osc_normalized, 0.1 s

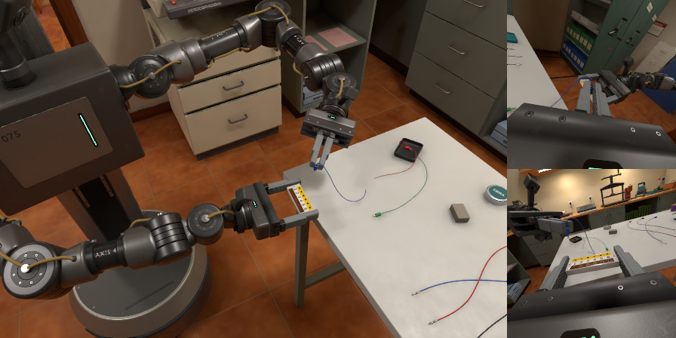R 537 398 84, 25 97 -5, 97 -25 1, 80. L 509 455 137, 60 -79 -16, -76 -62 19, 7. Camera 899 96 672, -61 32 -72, 53 84 -7

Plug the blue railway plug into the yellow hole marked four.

[0.000, 0.000, 0.000, 0.000, 0.000, 0.000, -0.27, 0.020, -0.053, -0.017, 0.011, -0.090, -0.082, 1.00]
